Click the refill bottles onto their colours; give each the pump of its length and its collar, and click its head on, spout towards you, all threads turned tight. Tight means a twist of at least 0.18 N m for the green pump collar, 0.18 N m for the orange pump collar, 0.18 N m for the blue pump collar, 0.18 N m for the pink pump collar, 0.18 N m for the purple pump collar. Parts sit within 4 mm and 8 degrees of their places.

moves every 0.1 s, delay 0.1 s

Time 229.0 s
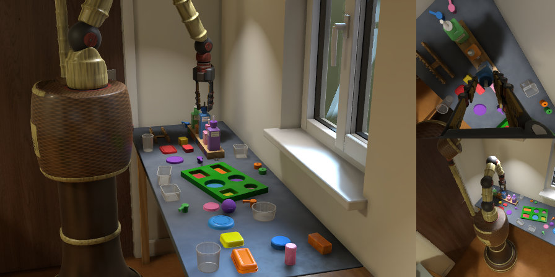C519 R494667867500600500598500478040e446511832

R500498499500442500500
R500499498500442500500
R499499498500442500500
R499498499500442500500
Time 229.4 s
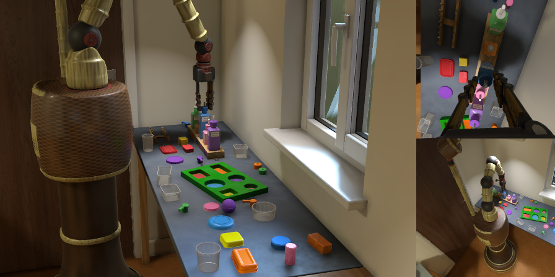C519 R494667867500600500580500560040e446511831

R499498499500442499500
R499498499500442499500
R499498498500442500500
R500498499500442500500
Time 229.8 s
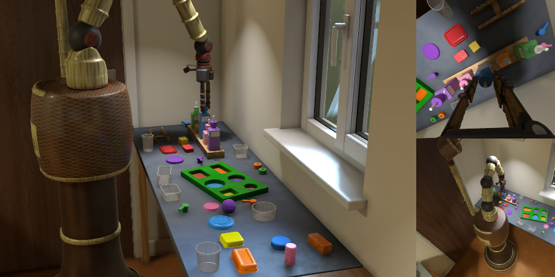C519 R494667867500600500507500600040e446511831

R500499499500442500500
R499499498500442499500
R499498498500442499500
R499498499499443499500
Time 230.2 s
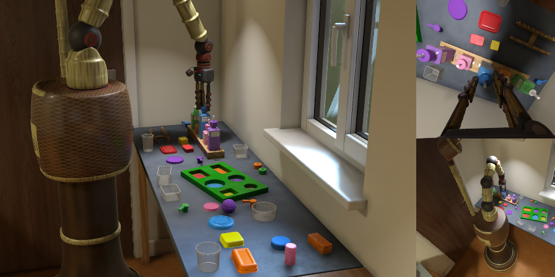C519 R494667867500600500429500571040e446511831

R500498499499443500500
R499498499500442500500
R500498499500442500500
R499498498500442500500
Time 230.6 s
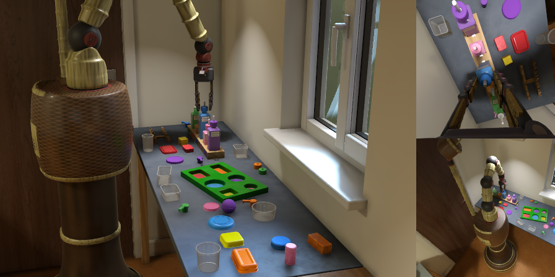C519 R494667867500600500400500493040e446511831

R499498498500442500500
R499499499500442499500
R499499499500442499500
R499498499500442500500
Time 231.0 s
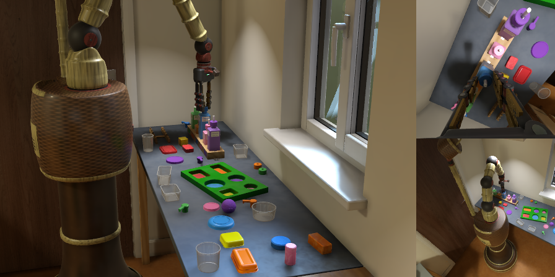C519 R494667867500600500440500420040e446511831

R500498499500442500500
R500498499500446500486
R499498498500466500500
hold
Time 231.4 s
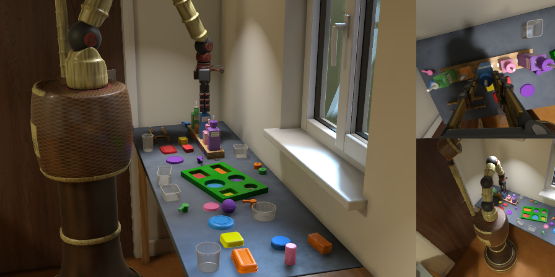C519 R495667867500600500515500401040e446511832

hold
R499499499500500500500
Re507499505
hold
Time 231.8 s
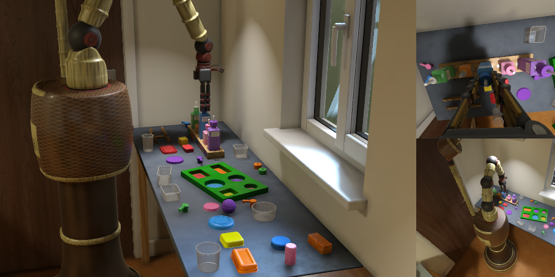C519 R494666867500600500519500402032e446511831

R499499499500500500492
hold
hold
R499499499500523500500
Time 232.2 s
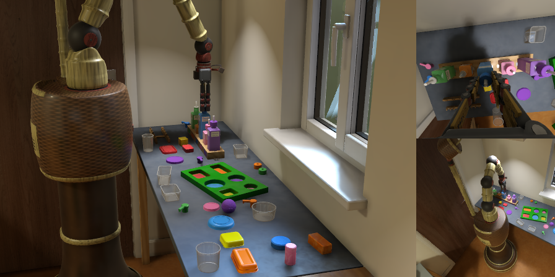C519 R494666867500600500519500402031e446510832

R499499499500546500500
R499499499500555500500
R499499499500556500500
R499499499501556500500
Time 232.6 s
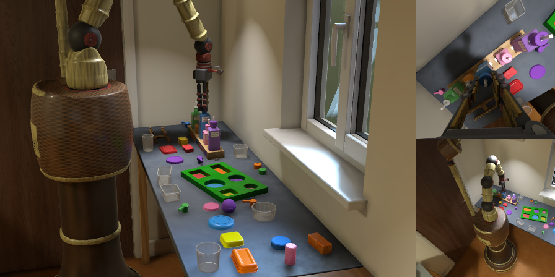C519 R494667867500600500457500410031e446510832

R499499498501556500500
R499499498501556500500
R499499498501556500500
R499499498501556500500
